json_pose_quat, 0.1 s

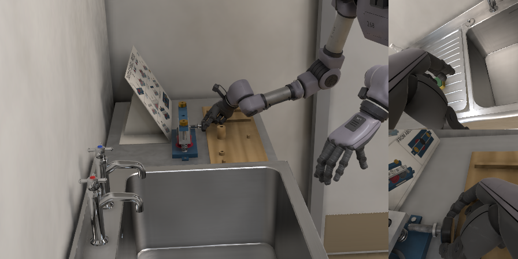R 461 -516 30, 65 -9 -76, -38 -90 -21, 22, tips 13 20 124, 23 71 126, 5 43 65, -12 41 58, -27 38 53. L 520 425 293, 0 0 -100, -100 0 0, 96, tips 15 12 123, 26 -105 124, 5 -106 125, -16 -106 122, -40 -102 103. Base. Camera 1269 1410 923, -34 -85 -40, -92 38 -3
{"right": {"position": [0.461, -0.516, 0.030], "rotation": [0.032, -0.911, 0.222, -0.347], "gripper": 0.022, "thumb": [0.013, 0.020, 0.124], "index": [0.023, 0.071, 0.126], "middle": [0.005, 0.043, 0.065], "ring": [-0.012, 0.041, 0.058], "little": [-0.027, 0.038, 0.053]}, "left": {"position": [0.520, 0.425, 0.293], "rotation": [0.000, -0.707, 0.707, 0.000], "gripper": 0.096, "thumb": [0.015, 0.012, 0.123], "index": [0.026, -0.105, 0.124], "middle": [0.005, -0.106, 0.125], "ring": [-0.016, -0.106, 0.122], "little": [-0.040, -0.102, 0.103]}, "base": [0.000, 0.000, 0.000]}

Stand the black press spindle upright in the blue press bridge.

{"right": {"position": [0.452, -0.514, 0.039], "gripper": 0.007, "thumb": [0.017, 0.040, 0.120], "index": [0.021, 0.051, 0.120], "middle": [0.005, 0.043, 0.064], "ring": [-0.011, 0.041, 0.057], "little": [-0.027, 0.039, 0.052]}}
